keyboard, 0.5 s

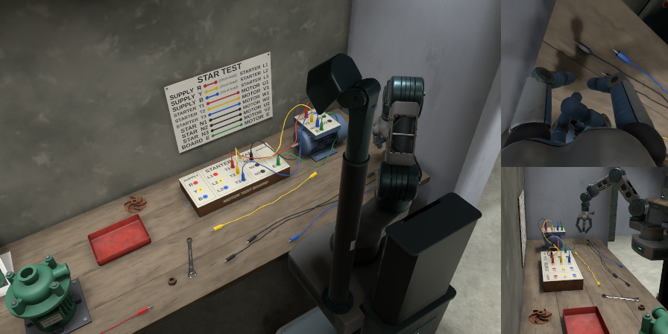R 463 1146 1343, 0 100 5, -96 1 -29, 0, tips 0 -35 158, 20 0 157, 0 -24 98, -20 0 158. Base. Camera 2006, -4 67 74, 100 7 0

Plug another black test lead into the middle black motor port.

> d23 f23 s7 k3 q11
